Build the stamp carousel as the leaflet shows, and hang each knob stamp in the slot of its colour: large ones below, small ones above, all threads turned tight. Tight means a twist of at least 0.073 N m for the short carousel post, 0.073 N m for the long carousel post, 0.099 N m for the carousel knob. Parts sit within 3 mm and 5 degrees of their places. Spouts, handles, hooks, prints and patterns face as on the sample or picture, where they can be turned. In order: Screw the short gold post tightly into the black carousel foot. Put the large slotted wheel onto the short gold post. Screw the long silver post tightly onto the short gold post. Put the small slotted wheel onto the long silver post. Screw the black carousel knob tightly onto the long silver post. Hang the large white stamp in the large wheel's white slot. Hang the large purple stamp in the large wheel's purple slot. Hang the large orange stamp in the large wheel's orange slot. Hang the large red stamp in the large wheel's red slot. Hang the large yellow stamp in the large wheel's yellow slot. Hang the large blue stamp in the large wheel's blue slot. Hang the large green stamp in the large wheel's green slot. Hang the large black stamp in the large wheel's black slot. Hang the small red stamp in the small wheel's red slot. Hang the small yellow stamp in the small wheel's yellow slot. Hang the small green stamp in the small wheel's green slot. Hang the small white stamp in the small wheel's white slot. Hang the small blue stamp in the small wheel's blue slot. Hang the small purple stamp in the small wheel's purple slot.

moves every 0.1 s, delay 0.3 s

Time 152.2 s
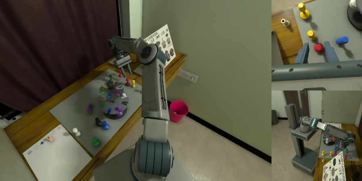C548 R486650419532587462423500436038e518581372

R498518500
R499515500
R499510500
R500506500
hold
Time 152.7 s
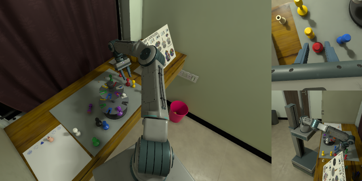C548 R485657419532587462423500436038e517585373

hold
R500500500500499500480
hold
hold
R499500499500500500495
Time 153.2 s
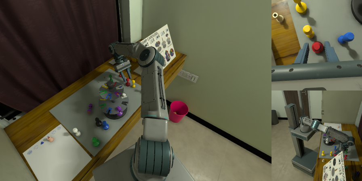C548 R485659419532587462423500436036e517585373

hold
hold
hold
R500492500500502501500
R500484499500504500500
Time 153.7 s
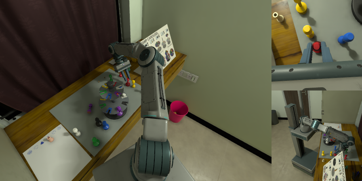C548 R485659419533587462424500435020e517585373

R499478492500511500500e509489495
R497478482500519500500e516485493
R498479467500529500500e530475487
R498481454500536500500e539466480
R495484451500538500500e539464476
